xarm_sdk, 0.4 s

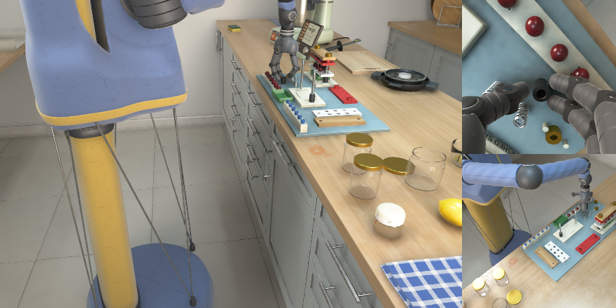R 730 176 966, 1 0 -100, -43 90 0, 23, tips 0 -23 177, 15 22 178, -15 22 178. Base. Camera -199 -1279 1518, 37 80 -48, 91 -42 0
arm.set_servo_cartesian([729.9, 176.0, 966.3, -179.8, 0.2, -154.4])
arm.set_gripper_position(126)
arm.move_thumb(0.0, -23.2, 176.7)
arm.move_index(15.2, 22.0, 177.6)
arm.move_middle(-15.2, 21.8, 177.9)
base.move(0.0, 0.0, 0.0)

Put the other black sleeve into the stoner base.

arm.set_servo_cartesian([729.5, 175.9, 966.9, -179.7, 0.3, -154.4])
arm.set_gripper_position(70)
arm.move_thumb(0.0, -18.2, 176.7)
arm.move_index(15.2, 18.0, 178.6)
arm.move_middle(-15.2, 16.8, 177.9)
